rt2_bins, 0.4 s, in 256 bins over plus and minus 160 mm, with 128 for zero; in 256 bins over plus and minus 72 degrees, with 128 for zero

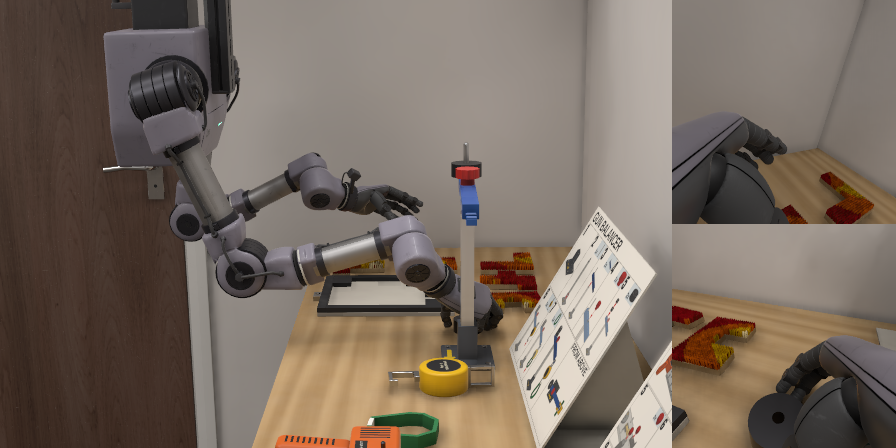R 578 -136 20, -2 55 -84, 100 5 0, 58, tips 15 10 125, 24 84 126, 5 82 125, -11 40 66, -27 38 59. L 465 261 136, 81 -13 -58, -31 -93 -22, 96, tips 15 12 123, 26 -105 124, 5 -106 125, -16 -106 122, -40 -102 103. Base. Camera 479 -2003 650, -8 97 -23, 100 7 -3

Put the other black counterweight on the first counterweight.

0 128 128 128 128 128 128 131 128 132 128 128 122 128 128 128 128 128 128 128 128 128 128 128 128 128 128 128 128 0 128 128 128 128 128 128 128 128 128 128 128 128 128 128 128 128 128 128
